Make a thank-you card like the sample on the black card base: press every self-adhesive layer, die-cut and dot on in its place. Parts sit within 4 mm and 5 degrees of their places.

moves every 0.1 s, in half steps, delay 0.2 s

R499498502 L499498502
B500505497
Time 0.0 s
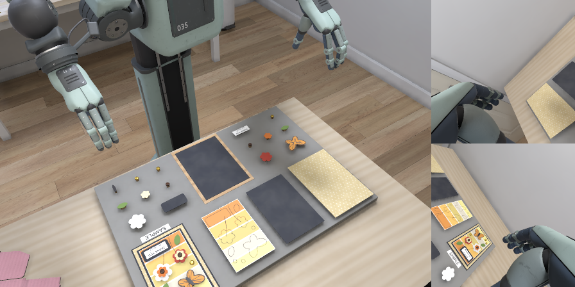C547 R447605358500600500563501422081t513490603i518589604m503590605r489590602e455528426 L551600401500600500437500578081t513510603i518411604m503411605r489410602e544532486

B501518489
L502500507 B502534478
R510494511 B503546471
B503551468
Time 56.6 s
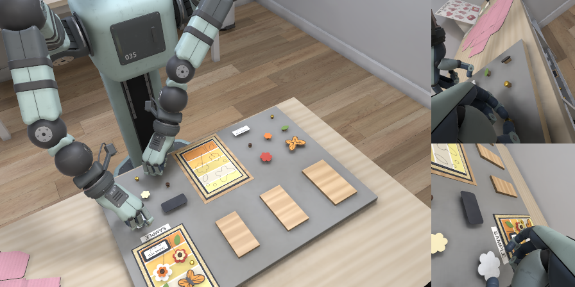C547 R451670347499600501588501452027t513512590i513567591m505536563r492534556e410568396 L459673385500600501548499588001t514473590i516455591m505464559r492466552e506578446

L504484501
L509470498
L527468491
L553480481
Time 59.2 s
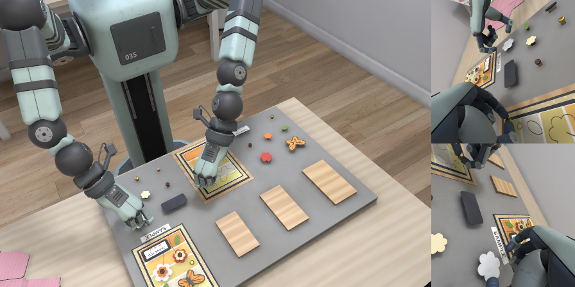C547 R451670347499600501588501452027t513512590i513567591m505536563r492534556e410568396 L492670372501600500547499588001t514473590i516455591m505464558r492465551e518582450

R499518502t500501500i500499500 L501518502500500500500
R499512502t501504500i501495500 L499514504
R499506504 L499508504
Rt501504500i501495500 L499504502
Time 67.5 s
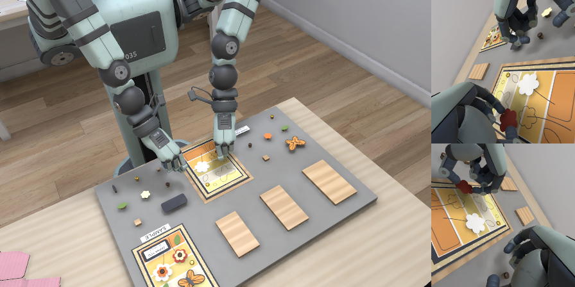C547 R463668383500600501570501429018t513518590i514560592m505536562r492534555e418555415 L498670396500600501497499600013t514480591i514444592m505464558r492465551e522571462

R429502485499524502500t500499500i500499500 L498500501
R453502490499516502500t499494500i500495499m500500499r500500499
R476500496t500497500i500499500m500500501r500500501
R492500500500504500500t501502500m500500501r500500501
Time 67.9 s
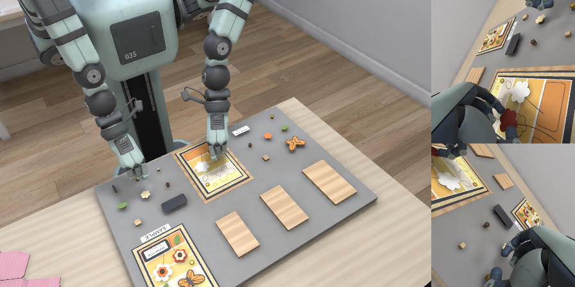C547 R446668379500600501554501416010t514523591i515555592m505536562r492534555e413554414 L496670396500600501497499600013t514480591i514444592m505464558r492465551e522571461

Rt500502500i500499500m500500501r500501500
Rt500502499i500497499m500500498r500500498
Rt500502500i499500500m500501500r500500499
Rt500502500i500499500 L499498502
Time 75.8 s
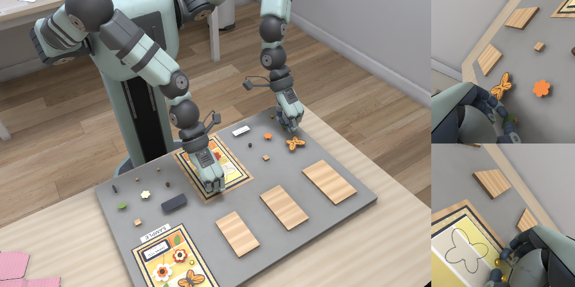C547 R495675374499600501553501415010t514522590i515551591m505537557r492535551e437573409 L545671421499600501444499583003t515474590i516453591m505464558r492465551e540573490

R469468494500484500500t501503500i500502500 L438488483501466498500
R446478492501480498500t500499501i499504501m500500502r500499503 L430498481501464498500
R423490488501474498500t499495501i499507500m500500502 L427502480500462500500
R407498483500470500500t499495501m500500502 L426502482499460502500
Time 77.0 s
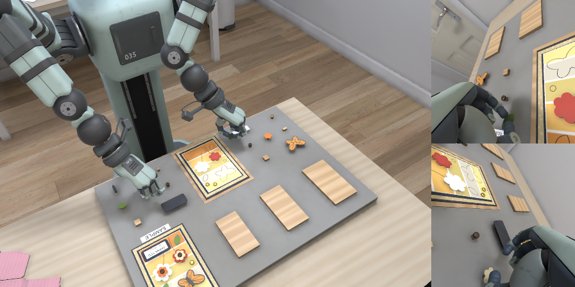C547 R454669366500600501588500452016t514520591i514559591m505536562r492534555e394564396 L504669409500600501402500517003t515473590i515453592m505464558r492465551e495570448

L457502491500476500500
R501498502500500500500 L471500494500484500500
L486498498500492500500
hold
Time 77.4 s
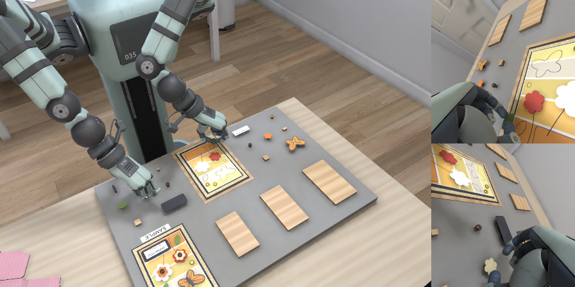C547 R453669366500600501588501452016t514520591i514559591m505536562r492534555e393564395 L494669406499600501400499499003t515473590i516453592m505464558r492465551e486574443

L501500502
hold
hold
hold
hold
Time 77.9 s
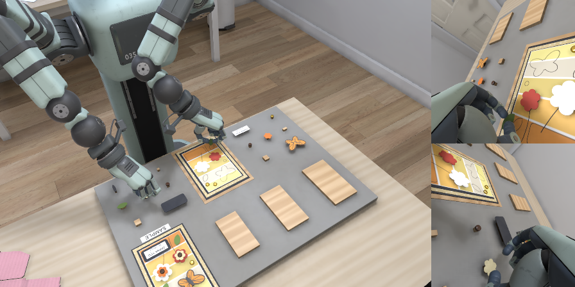C547 R453669366500600501588501452016t514520591i514559591m505536562r492534555e393564395 L494670406499600501400499498003t515473590i515453592m505464558r492465551e486574443

L501500502
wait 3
R499508502 L501508504498498499500
R499518502 L503518505
R500522500 L503522505
R500518500t500502499i500498500 L501518504
R499512502t501505499i501495500 L501512504
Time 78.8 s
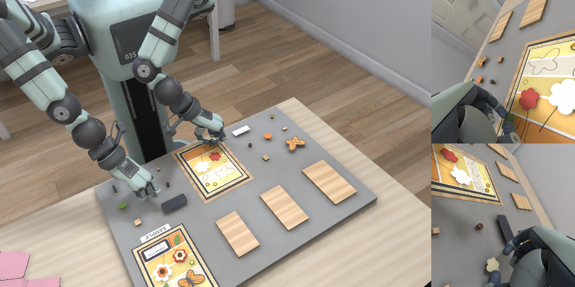C547 R453672366500600501588501453016t514520591i514559591m505536562r492534555e394566394 L494672406500600500400500497003t515473590i516453592m505464558r492465551e486576442

Rt501505500 L501506502
R499500502i501495500 L501504502
R501500502t500497500i500495500 L501506502
Ri500495500
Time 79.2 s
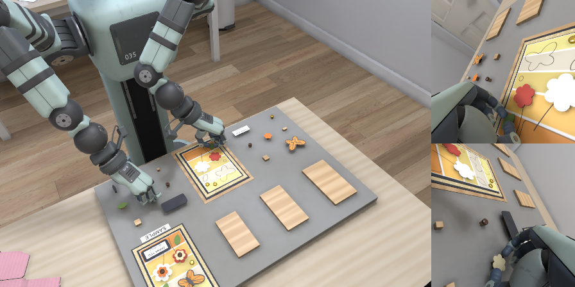C547 R453674366500600501588501452010t514523591i515555591m505536562r492534555e395567393 L494674406500600500400500497003t515473590i516453591m505464558r492465551e486577441

Rt500500499i500499499 L501508502t500498500
Ri500499499m500500498r500500498 L499508502t500499500i500501500
Rt500503500i500499499m500500497 Lt500500501i500499500
Rr500500497 L497506503t500501500
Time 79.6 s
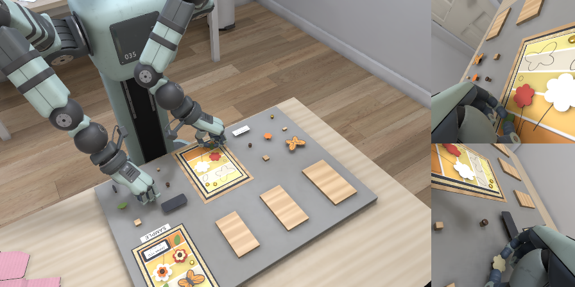C547 R453674366500600501588500452010t514522590i515553591m505536562r492534555e395567393 L494674406500600500400500497003t515474590i516453591m505464558r492465551e486577441

Rt500502500i500498500m500500498 L497506503t500502500i500499500
Ri500497499m500500498r500501498 Lt500503501i500499501
L497504503t500505501i499496501
R499496502 Lt499509502i498490501m500500501r500500501
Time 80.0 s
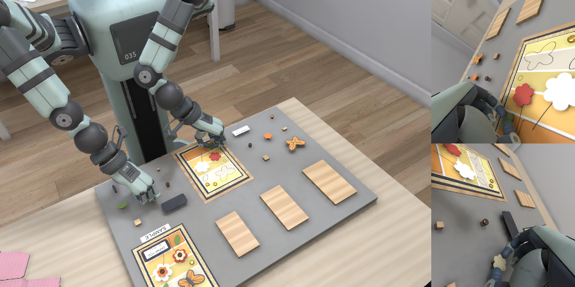C547 R453674366500600501588501452009t514523590i515553591m505536559r492534552e395567393 L494675406500600500400500497004t515474589i516452590m505464558r492465551e486578441

R501492502 Lt499509501i498486501m500500502r500501503
R505478503 L499502504t499508501i498486501m500501503r500501504
R509468506t500502499 L499500504t499506501i498489501m500500503
R507474506 L501496504t500502501i499495502m500500503r500500502
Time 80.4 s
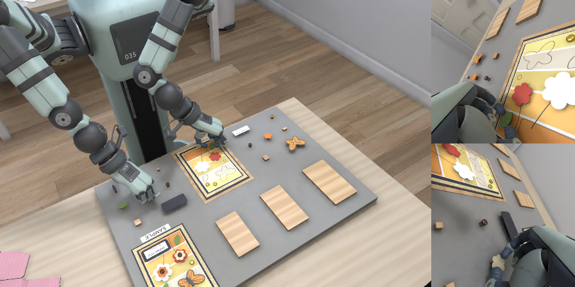C547 R453673366500600501588501452007t514524590i515551591m505536558r492535551e394566394 L493675406500600500400500497016t514481590i514443590m505464559r492466553e486578441

R503488505 L501490504500502500500i500499501m500499502
L501482502500508500500t500498500i500504500m500499499r500500499
L503476503500516500500m500500498r500500498
L508468508500526500500t500498499m500500497
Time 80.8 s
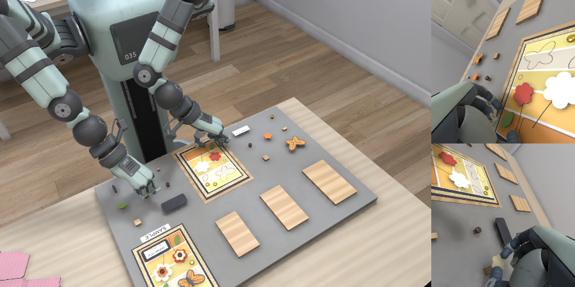C547 R454669367500600501588501452007t514525590i515552591m505536558r492535551e394564396 L493674407500600500400500498022t513484591i514437591m505464562r492466555e486576442

R505498505 L515464512500534500500t500498500i500502500m500500502r500500501e532464529
R522494518 L528472520500538500500t501496500i501505500m500500502r500500502
R541490532 L539488525500538500500
R562492546 L546498529500538500500t501496500i501504500
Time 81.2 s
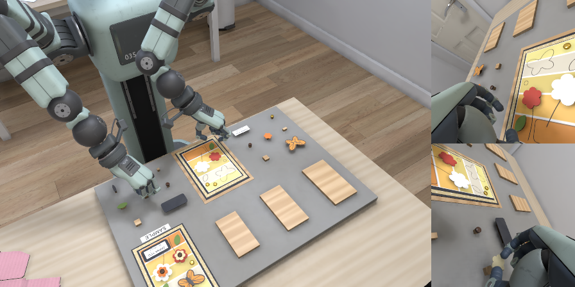C547 R454669367500600501588501452007t514525590i515552591m505536558r492535551e395563396 L495667408500600500402500518018t513482590i514441591m505463561r492466554e492569448

R574496555e562498515 L546500531500540500500
R579500560e570502519 L546500531500540500500t500497500
R581500561 L546500529499540502500
R583502562 L544500528498540501500t500502500
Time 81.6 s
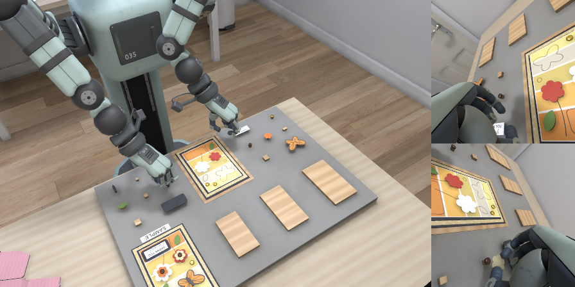C547 R468668377499600501588501452007t514525590i515552591m505536558r492535551e408562400 L505667413500600501411500546011t514478590i515445591m505463562r492466555e503564455

R583502562 L544500530498540499500t500500499i500503499m500500499r500500499
R578502558 L544500530500540500500t500498500i499500500m500500501r500500501
R567500551 L544500528500540500500t500498500i500501500m500500499r500500499
R550500538 L545500526501540498500t500500501i500499501m500500501r500500501
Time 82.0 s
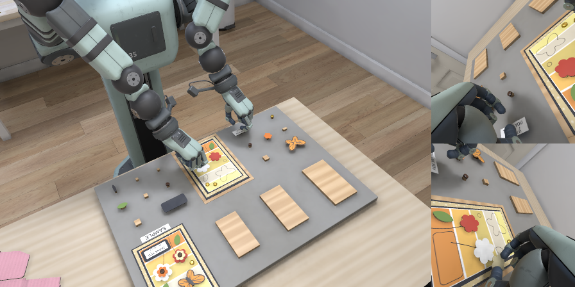C547 R485669389499600501588501452007t514525590i515552591m505536558r492535551e424563408 L514667419500600500429500570010t514477590i515447591m505463562r492466555e520564468

R532500527 L545498526501540498500t500500499i500501500e593542610
R515500514501500498500 L542498528500540500500t500499500i500499500
L542500528500542500500t500499500
L542500528501542498500
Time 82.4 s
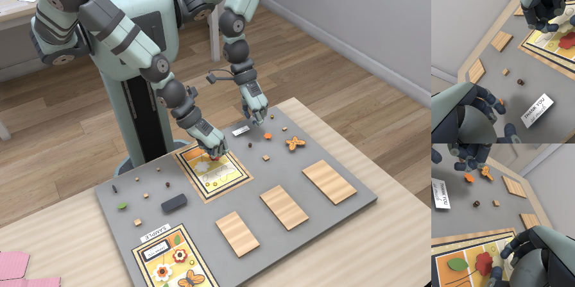C547 R495670397499600501588501452007t514525590i515552591m505536558r492535551e430565412 L524667425499600500451499587009t514476590i515446591m505464562r492466556e539571491

L543498526501540498500
L543498526501538498500
L539500525501536498500
R498498499 L528500520501528498500
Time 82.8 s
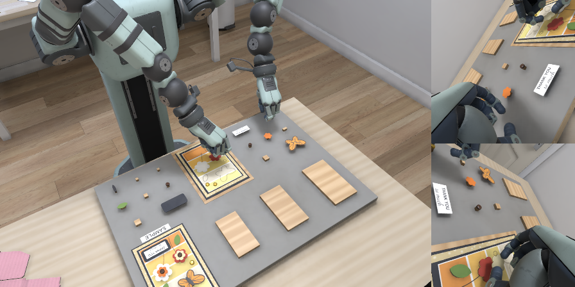C547 R495670397500600501588501452007t514525590i515552591m505536558r492535551e430565412 L533668431499600501479499598009t514475590i515445591m505464563r492466556e547583513

L517500513500520500500
L507498506500510500500
L501498502
hold
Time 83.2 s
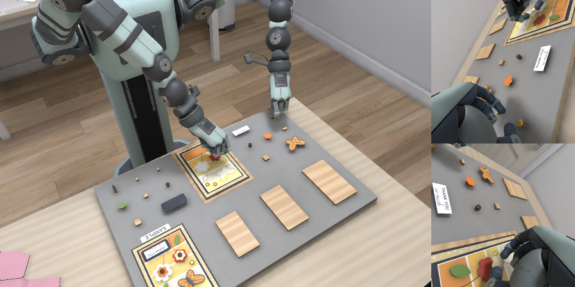C547 R495670397500600501588501452007t514525590i515552591m505536558r492535551e430565412 L539668434499600500497500600009t514475590i515445591m505464563r492466556e548589520

hold
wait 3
R496498499 L496498499
hold
hold
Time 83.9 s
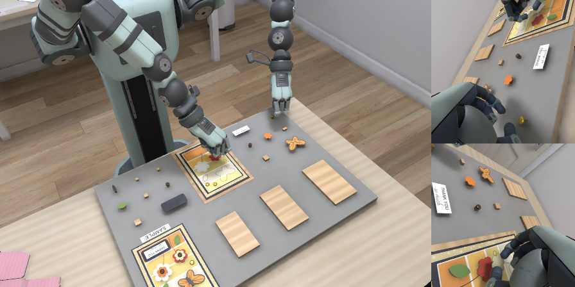C547 R495670397500600501588501452007t514525590i515552591m505536558r492535551e430565412 L539668434499600501497499600009t514475590i515445591m505464563r492466556e548588520

hold
R497510503500498500500 L491510502
R495522503500496500500 L487522501
R496524501 L490526499
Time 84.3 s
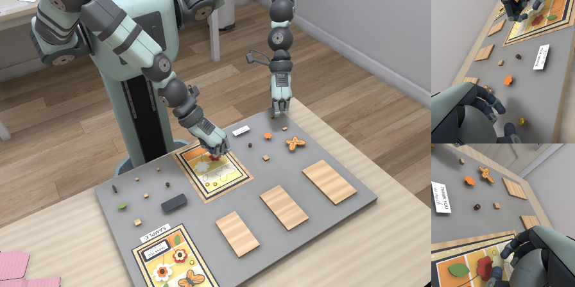C547 R495670397499600501588501453007t514525590i515552591m505536558r492535551e430565411 L538669434499600501497499600009t514475590i515445591m505464563r492466556e549589520

R498520501 L494520500t500499500i500501500
R498512501 L496512501t500496500i500504500
R498508501 L496506501500502500500
R496504501 Li500505500
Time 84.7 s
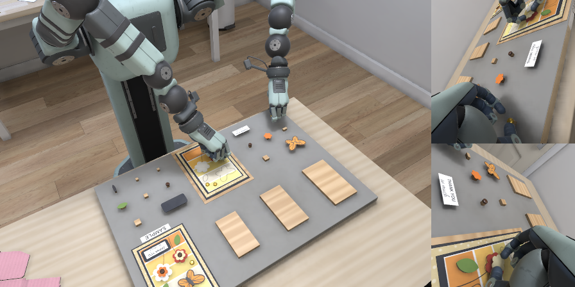C547 R495675397499600501589501454007t514525590i515552591m505536558r492535551e432568410 L537674434499600501497499600007t514474590i515447591m505464563r492466556e549590518

R496504501 Lt500498500i500505500
R498506501
Lt500503500i500505500
R496506501t500501500i500499500 Li500505500
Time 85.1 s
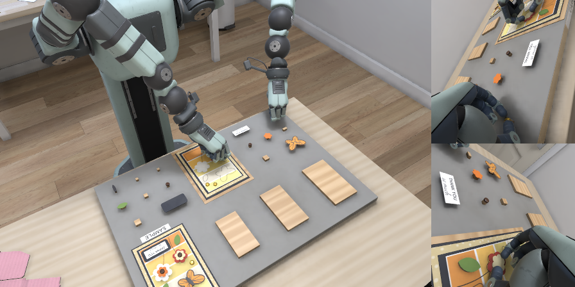C547 R495675397500600501589501454007t514525590i515552591m505536558r492535551e432568410 L537674434499600501498499600001t514472591i515452592m505464563r492466556e550590517

Rt500499500i500500501 Li501505500
Ri500501500 Lt500497499i500501499m500500499r500500499
Rt500498500 Li500501498m500500498r500500498
Rt500498501i500502501 Lm500500497r500500497
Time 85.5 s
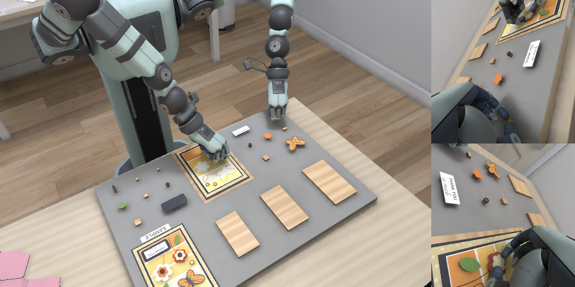C547 R495675397500600501589501454007t514524589i515552591m505536558r492535551e432568410 L537674434499600501498499600002t514474591i516455592m505464562r492466556e550590517

Rt499496502i499504501 Lt500497499i500502499
Rt499492502i498510501m500500501r500500501 Lm500500497r500500498
Rt499488501i498514501m500500503r500499503 Lr500499498
Rt499488501i498514501m500500504
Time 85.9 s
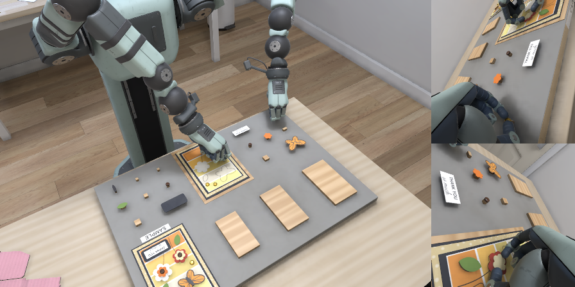C547 R495675397500600501589501454012t514521590i515555590m505536558r492535552e432568410 L537674434499600501498499600001t514472590i516454592m505463559r492466553e550590517

Ri499506500r500499503
Rt500499500i500501500m500500502r500500502
Ri500498500r500500501
Rt500503500i500496500m500500499r500501498
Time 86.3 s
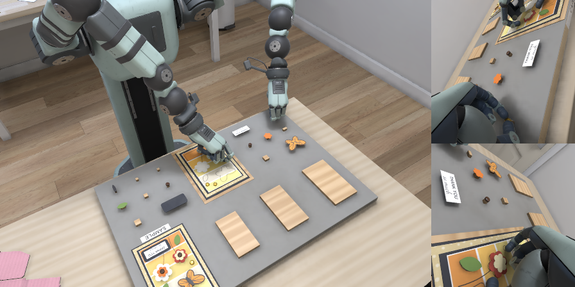C547 R495675397500600501589501454027t513512591i513567591m505536562r492534555e432569410 L537674434499600501498499600001t514472590i516454592m506463558r492465551e550590517

Rm500500498r500500497
Rm500500497
Rt500502500i500498500r500500498
Rm500500498
Rt501502500i500498500
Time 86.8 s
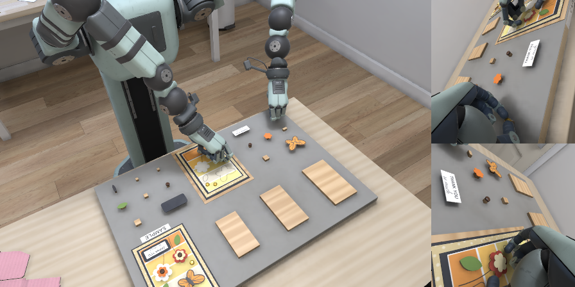C547 R494676397500600501589501454022t513515590i514563591m505536559r492534552e432569410 L537674434499600501498499600001t514472590i516454592m506463558r492465551e550590517

Rm500501499r500501499 L498496501
L498490501
R498498501i500501500 L495476497
Rm500500501r500499501 L491466494
Rt500499500r500499502 L491474494
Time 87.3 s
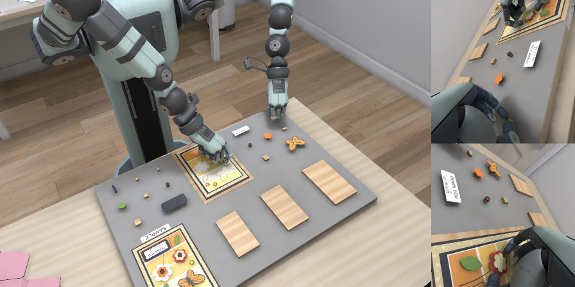C547 R495676397499600501589501454021t513516590i514562591m505537558r492535551e432569410 L537672434499600501498499600001t514472590i516454592m506463558r492465551e549589518

R498496499t500498500i500502501m500500504r500499504 L491490494
R498492499 L480496480
R498486499m500500503 L463494459
R495474497500506500500r500500501 L444496437
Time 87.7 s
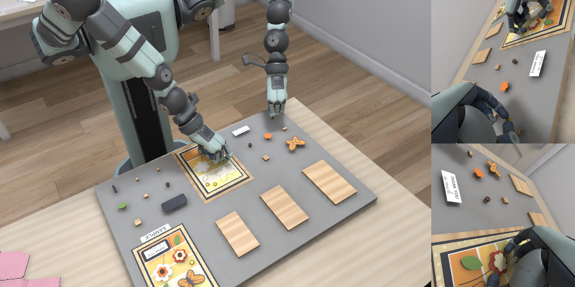C547 R495675397499600501589501454023t513515590i514564592m505537561r492534554e432568410 L535669431499600501498499600001t514472590i516454592m506463558r492465551e548586515

R490466491500512500500 L435500427e484470390
R480470474500518500500 L431502424e477478386
R469482454500522500500t500501500i500499500 L431502424e468482388
R457492435500526500500t500502500i500497499m500500499r500500499 L430502421e461486392
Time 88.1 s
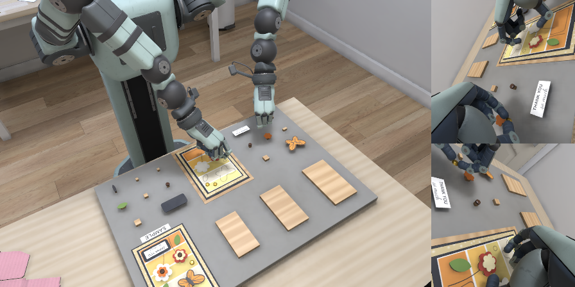C547 R493669394499600501585501447023t514515590i514564592m505537562r492534555e429564412 L523669417500600501498499600001t514472590i516454592m506463558r492465551e545578493

R449500420500532500500t500501500i500499500m500499500r500500501 L429502423e455494399
R444504415500534500500t500502500i500498500r500500499 L435502427e453500411
R444504415500534500500t499500500i500501500m500500501r500500501 L443500435e454502424
R448502418500532500500t500499500 L457500451500498500500e464504443
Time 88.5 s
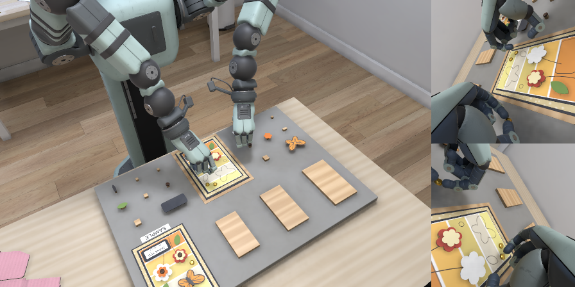C547 R483669378499600501571501430021t514516590i514563592m505536562r492534555e424564407 L509669400500600501498499600001t514472590i516454592m506463558r492465551e535576472

R451502427500530500500t500499500i500501500 L469500469e477506463
R463502445500524500500 L485500486
R476500465498516499500
R488498482498508499500
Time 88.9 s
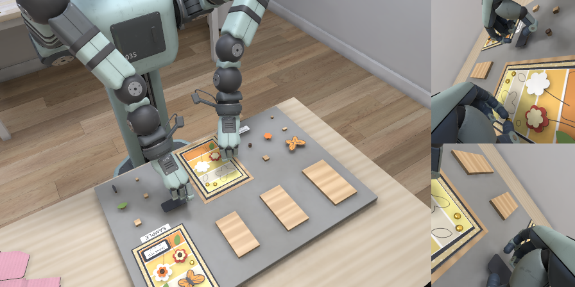C547 R473670363500600502555502416022t513516590i514563591m505537563r492534556e419566402 L503670392500600501497499600001t514472590i516454592m506463558r492465551e529577464

hold
hold
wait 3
R501498504
hold
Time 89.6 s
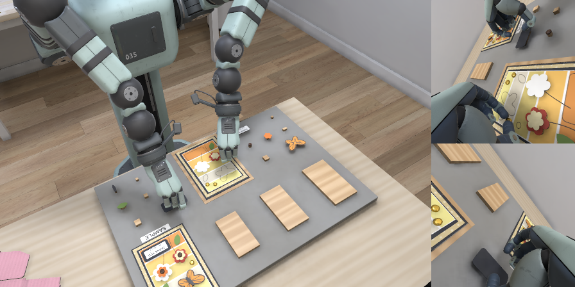C547 R472670360500600501552501414022t513516590i514563591m505537563r492534556e419566402 L503670392500600501497499600001t514472590i516454592m506463558r492465551e530577464

hold
hold
R498510501 L498508501
R498518501 L498518501
R499522502 L498522501
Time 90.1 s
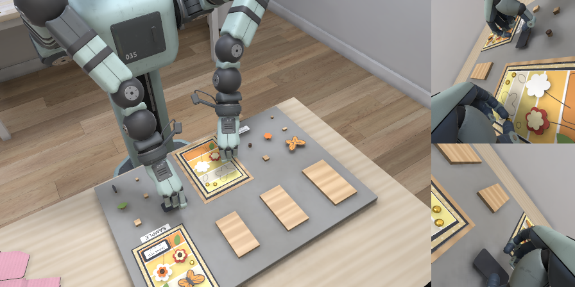C547 R472670361500600501552501415022t513516590i514563591m505537563r492534556e419567401 L503670392500600501497499600001t514472590i516454592m506463558r492465551e530577463

R499518502t500502500i500498500 L498518501
R499512502t501505500i501495500 L498514501
R498506501 L499508502
Ri500495500 L499504502
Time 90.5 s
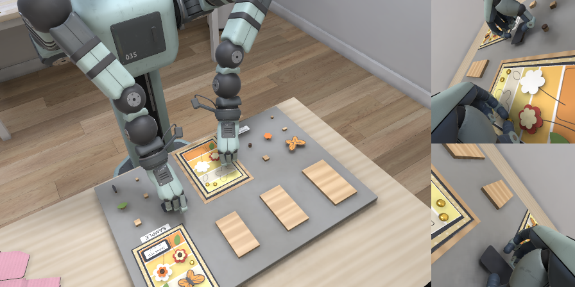C547 R472674361500600501552501415021t514516590i514562591m505537563r492534556e421569400 L502674392500600501497499600001t514472590i516454592m506463558r492465551e530580462

Rt499498500i500495500 L499504502
Rt499497500i500495500 L499506502
Rt500499500i500499500r500500499
R499500502t500502499i500499499m500500498r500500498 Lt500499500i500501500
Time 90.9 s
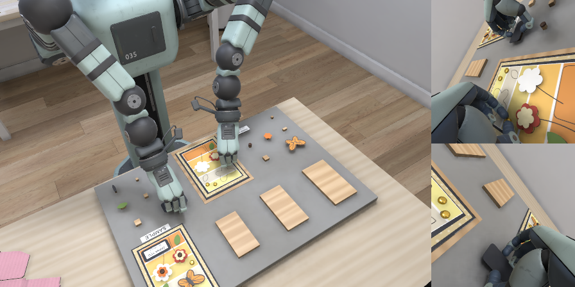C547 R472675361500600501552501415016t514518591i514556592m505537563r492534556e421569400 L502675392500600501497499600001t514472590i516454591m506463558r492465551e530580461

Rm500500497r500500497 L499504504t500500501i500499500
Rt500503499i500498499 L498504506t500501500
Rt500502500m500500497r500500498 Li500498500
Rr500501498 L500502506t500502500
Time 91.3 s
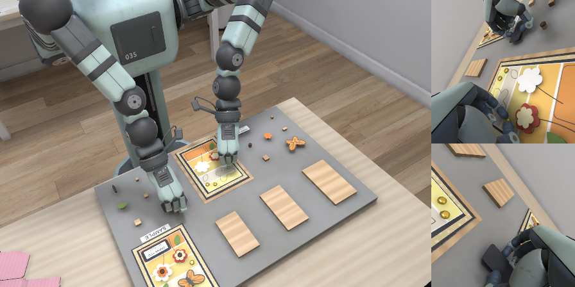C547 R472675361500600501552501415014t514519590i514556591m505537560r492534553e421569400 L502675392500600501497499600001t514472590i516454591m506463558r492465551e530580461

Ri500497499m500500498 Lt500504500i499496501
R500498500 L499500504t500505500i499495501
R499492502 L499498504t500503500
R500478506 L499494502i499496501
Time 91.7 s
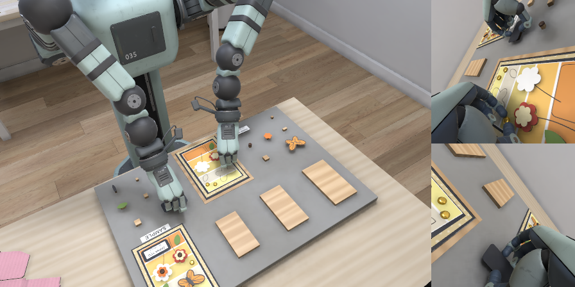C547 R472674361500600501552501415014t514520590i514555591m505537558r492535551e421569400 L502675393500600501497499600006t514476590i515451591m506463558r492465551e530580462

R503466513 L501486502t500499500
R506468531t500502499i500498500 L503470505t500498500
R512480555 L510460511i500499500m500500502r500500502
R519492577 L531468523t501498500m500500503r500501503
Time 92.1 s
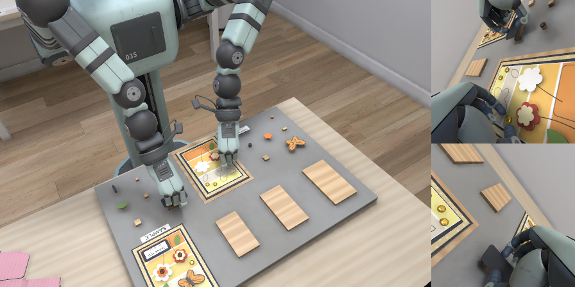C547 R473669363500600501552501414013t514520590i515555591m505537558r492535551e420565403 L503672393500600501497499600008t514476590i515447592m505463558r492465551e530578463

R523500591 L554482537t501501501i500497500m500500504r500501503
R526504598 L575494551t500505501i499494500
R526504598499498502500 L588502559r500500501
R523504593e537500541 L589504561t499504500r500500501e551524586
